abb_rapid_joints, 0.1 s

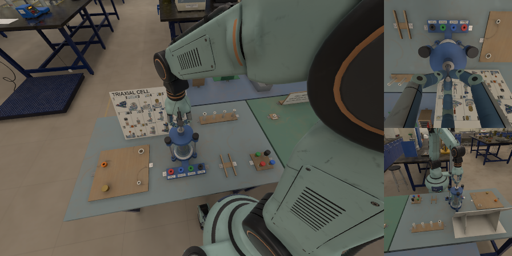R joints -28 7 109 -3 59 -31, 369 195 288, 0 0 -100, 49 87 0, 7, tips 0 -11 146, 10 6 147, -10 6 146. Torso joints 304. Base. Camera 41 198 718, 56 -9 -82, -16 -99 0
MoveAbsJ [-28.4,6.9,108.8,-3.0,59.5,-30.6], vmax, fine, tool0;
g_MoveTo 6.5;
Set_thumb [0.0,-11.1,146.3];
Set_index [9.6,5.6,146.6];
Set_middle [-10.2,5.5,146.2];
Set_torso [304.4];
Set_base [0.0,0.0,0.0];

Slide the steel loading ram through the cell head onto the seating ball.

MoveAbsJ [-28.3,7.2,109.3,-3.0,58.6,-30.6], vmax, fine, tool0;
g_MoveTo 0.0;
Set_thumb [0.0,-1.0,141.2];
Set_index [-3.7,-2.6,138.6];
Set_middle [3.1,-1.7,138.2];
Set_base [0.0,0.1,0.0];
